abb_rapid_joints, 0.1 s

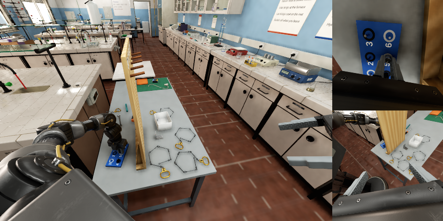R joints 89 44 -57 113 -66 30 -99, 466 -105 528, -8 80 -59, 99 10 1, 110. L joints 26 63 -43 73 -69 -19 -75, 392 584 33, 0 0 -100, 35 -94 0, 15. Torso joints 830. Base. Camera 123 46 789, 67 43 -61, 54 -84 0
T_ROB_R: MoveAbsJ [88.8,44.3,-57.3,113.5,-65.6,30.4,-99.1], vmax, fine, tool0;
T_ROB_R: g_MoveTo 110.0;
T_ROB_L: MoveAbsJ [25.7,62.9,-42.7,72.8,-68.9,-18.9,-74.9], vmax, fine, tool0;
T_ROB_L: g_MoveTo 14.9;
Set_torso [829.8];
Set_base [0.0,0.0,0.0];

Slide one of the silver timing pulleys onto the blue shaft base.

T_ROB_R: MoveAbsJ [88.8,44.3,-57.3,113.4,-65.7,30.4,-99.2], vmax, fine, tool0;
T_ROB_L: MoveAbsJ [25.7,62.9,-42.8,72.7,-68.8,-19.0,-75.0], vmax, fine, tool0;
T_ROB_L: g_MoveTo 27.9;
